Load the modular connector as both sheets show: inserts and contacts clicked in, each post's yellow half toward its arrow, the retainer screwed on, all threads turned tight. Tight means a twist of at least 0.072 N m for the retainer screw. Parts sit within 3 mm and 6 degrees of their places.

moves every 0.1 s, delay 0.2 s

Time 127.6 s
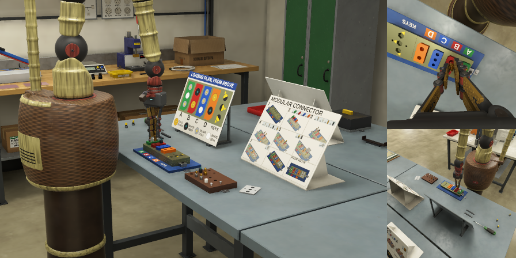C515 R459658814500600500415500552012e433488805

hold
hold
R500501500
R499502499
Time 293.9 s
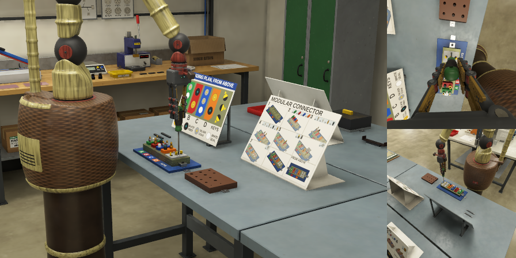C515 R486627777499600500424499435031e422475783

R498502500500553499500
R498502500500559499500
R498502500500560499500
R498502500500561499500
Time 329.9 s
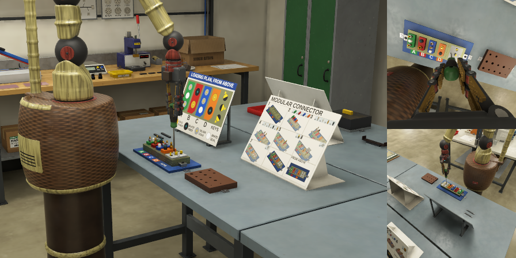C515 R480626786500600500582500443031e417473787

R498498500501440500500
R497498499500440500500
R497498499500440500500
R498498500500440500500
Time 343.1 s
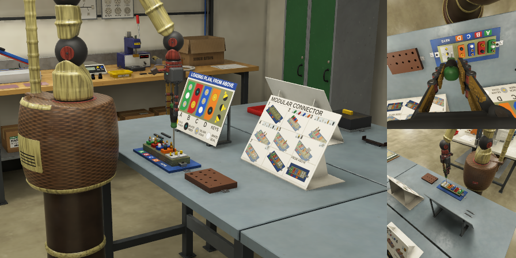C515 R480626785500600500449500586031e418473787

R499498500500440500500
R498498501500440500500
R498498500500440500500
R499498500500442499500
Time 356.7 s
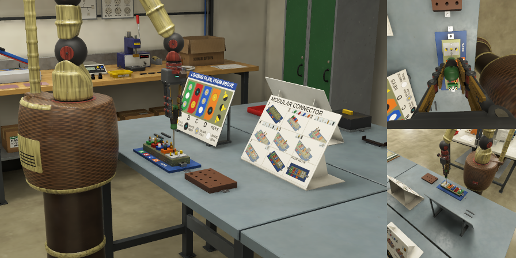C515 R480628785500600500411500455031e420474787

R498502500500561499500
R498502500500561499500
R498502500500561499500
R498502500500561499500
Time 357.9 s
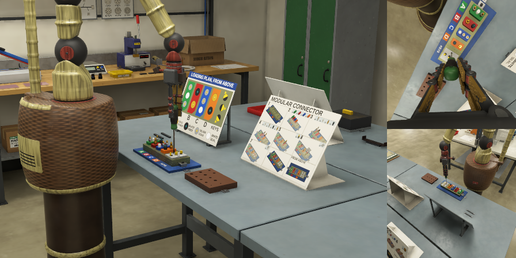C515 R480628786499600500550501586031e420474787

R498503499500561499500
R498503500500558499500
R499498500500483500500
hold
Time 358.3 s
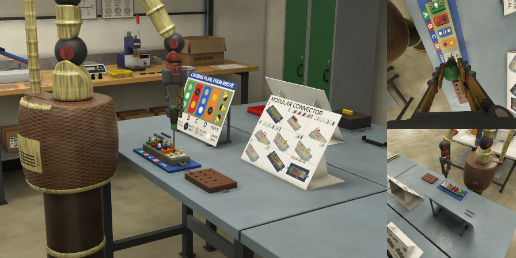C515 R480628786499600500598501519031e420474787

hold
hold
hold
R498500500
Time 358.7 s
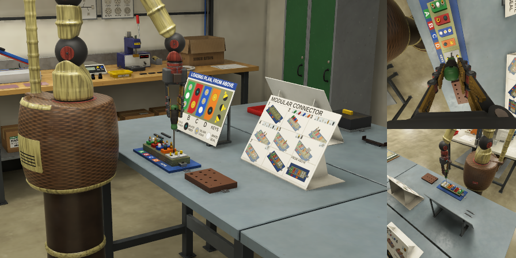C515 R481628786499600500594501534031e420474787

R498500500500501499500
R499501500500503499500
R499501500500507500500
R499501500500512500500
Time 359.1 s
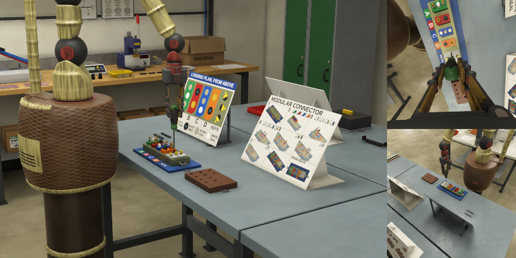C515 R481628786499600500594501533031e420474787

R498501500500515499500
R498501500500513499500
R498501500500510499500
R498501500500506499500
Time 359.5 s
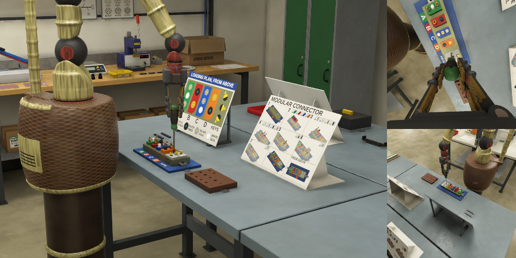C515 R481628786499600500598501519031e420474787

hold
hold
R499500500500498500500
R499498500500496500500
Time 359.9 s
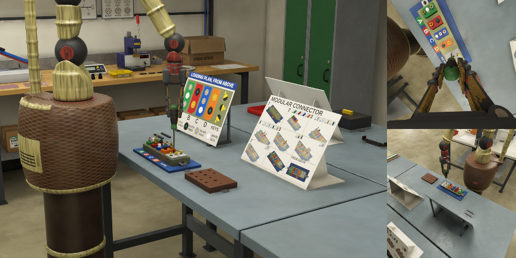C515 R481628785499600500599501511031e420474787

R498493500
R498486500500499499500
R497477501499499499500
R497471505498498499500
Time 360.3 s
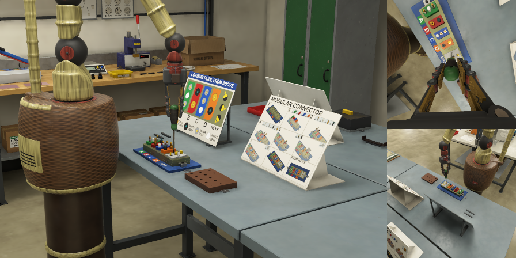C515 R481627786499600500599501514031e419473787

R494473521496497498500
R491481538495497497500
R488493550494496497500
R488501555495496497500
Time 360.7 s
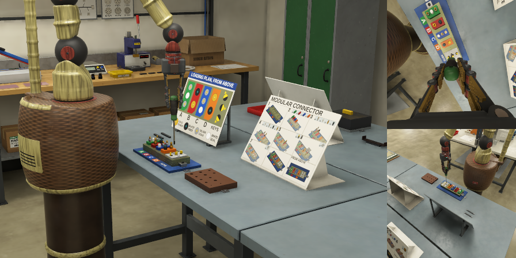C515 R480618789501600497599499517031e410469789

R486507555495496497500
R487507555496496497500
R487506554496496497500
R486507554495497497500
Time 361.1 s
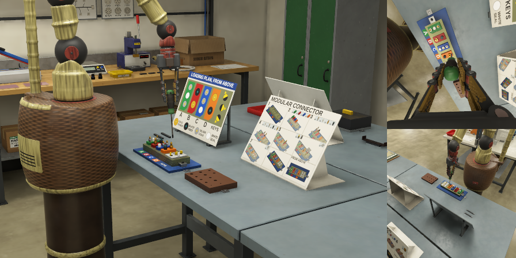C515 R475617811506599488597496522031e406469798

R486507555495496497500
R487507556495496498500
R488507556495496498500
R488508555494496498500
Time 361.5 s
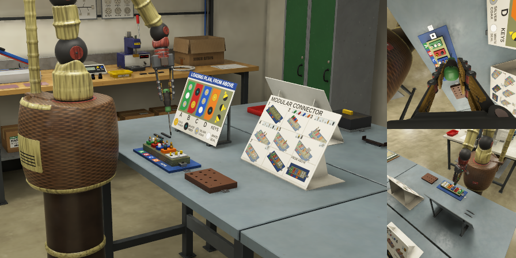C515 R469620833512597480596494528031e407472809

R488507554494496497500
R487506554494496497500
R487506554494496498500
R488507555494496498500
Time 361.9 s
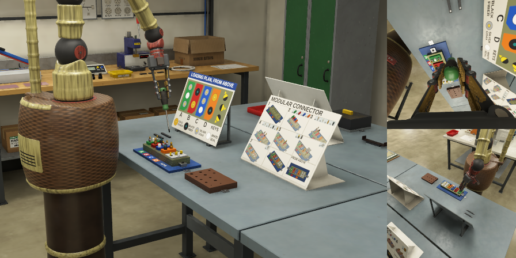C515 R464624857517594471594493534031e409478825

R489507555494496498500
R488507554494496498500
R488506553494496498500
R488506553494496498500
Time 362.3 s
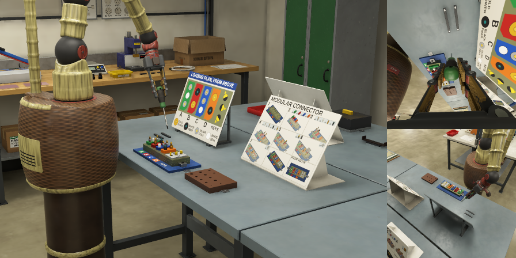C515 R459627880522590463592494540031e409487843

R488506554494496498500
R488507554494497499500
R488507554494497499500
R489507553495497498500
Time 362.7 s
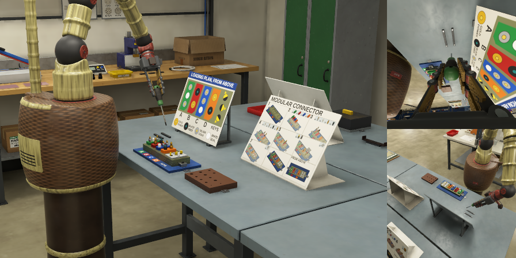C515 R453630903527585455589495545031e406499861

R489509552495497498500
R489514547494497498500
R493526531495497499500
R497536513496497499500
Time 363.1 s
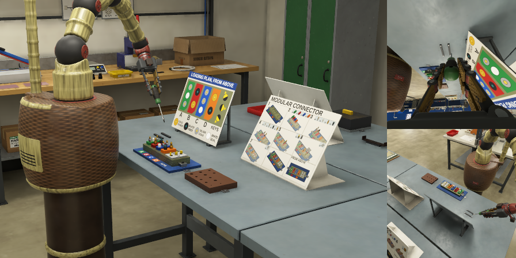C515 R448634926530580449587498549031e404516878

R501531501
R501520497501499500500
R499511500504500502500
R496510503506500504500
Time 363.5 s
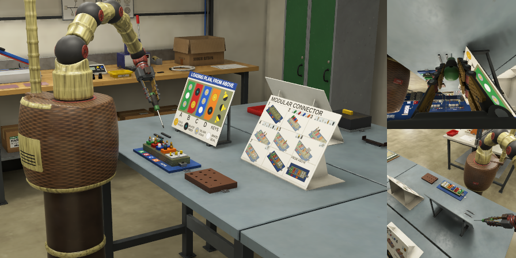C515 R446647935533576444586501552031e402534888

R495511507509500505500
R494515509513500507500
R494518509515500509500
R494518508516500510500
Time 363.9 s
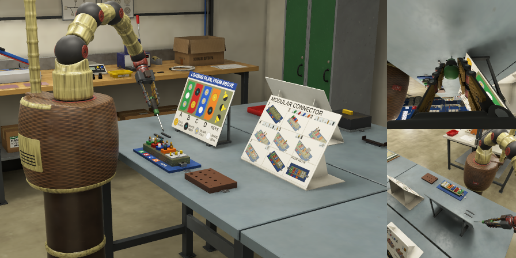C515 R444651937530581450586500552031e403534888

R494520507517500510500
R495521507517500510500
R495522506517500510500
R496522505516500510500
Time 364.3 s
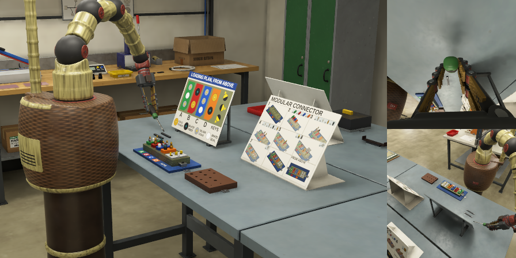C515 R442660941520592467586500552032e405530884

R497520503515501509500
R498518502514501508500
R499515500512500507500
R500512499509500505500
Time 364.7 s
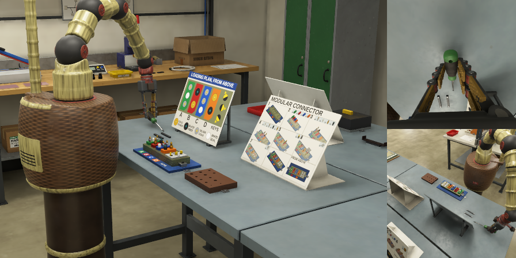C515 R440669944507599487585501552032e410528880

R500506499506500503500
hold
R500498499
hold
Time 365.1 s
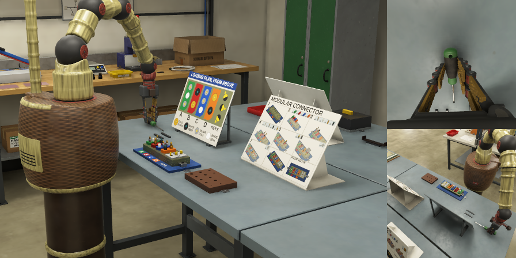C515 R440675945501600498586500552031e413528878

R500499498
R500501498
R500503498
R500504498
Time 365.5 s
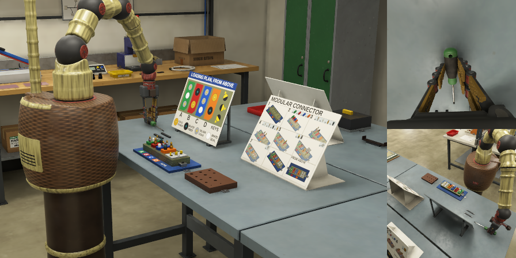C515 R440675945500600499586500552031e413528878

R500504499
R500498499500500500500
hold
R500497498501500500500
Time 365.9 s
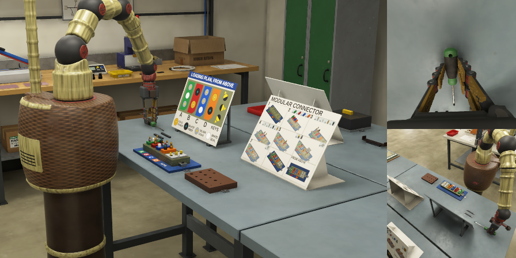C515 R440676945501600499586500551031e413529878

hold
hold
R500497499
R500498500500500500510
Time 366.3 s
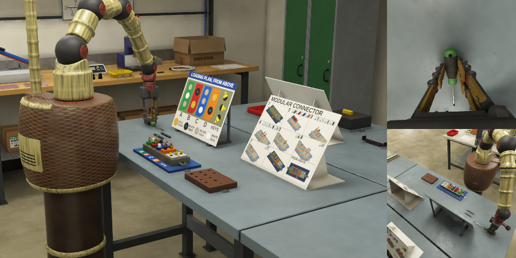C515 R440676945500600499586500552031e413528878

R500498499500500500509
hold
hold
hold
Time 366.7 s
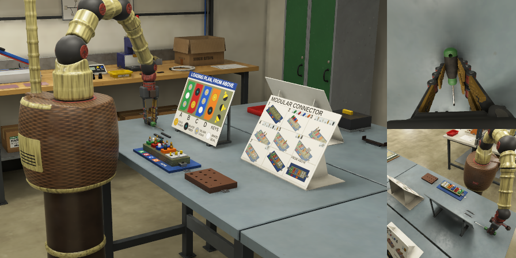C515 R440676945500600499586500552033e413529878

R500498499
hold
hold
hold
hold
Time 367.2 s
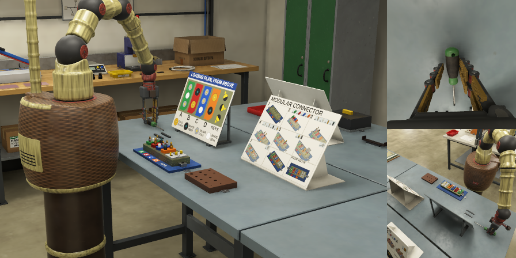C515 R440676945500600499586500552040e413529878

hold
R500497497
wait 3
R500493498
R500487498
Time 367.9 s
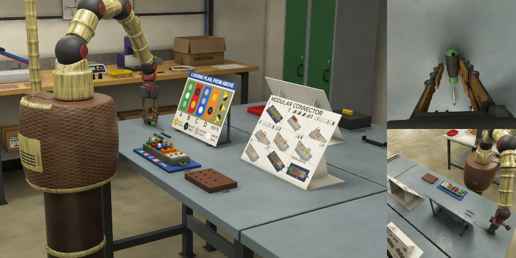C515 R440675945500600499586500552040e413528877

R500480498
R499476497500500501530
R497467492
R495459486500500500500
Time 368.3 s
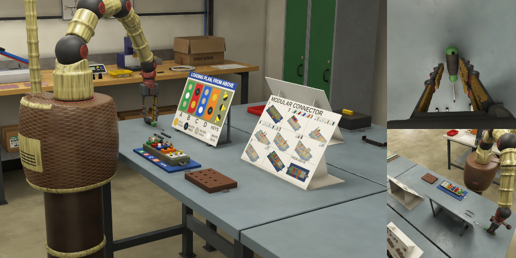C515 R440671944500600500586500552040e413525876

R492456479
R490459476e493466484
R491470479
R495479488
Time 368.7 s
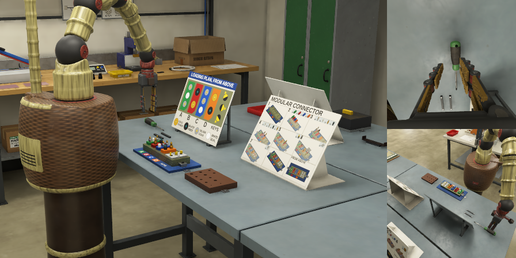C515 R438657940500600500586499552046e410512869

R498493493
hold
R500498499
hold
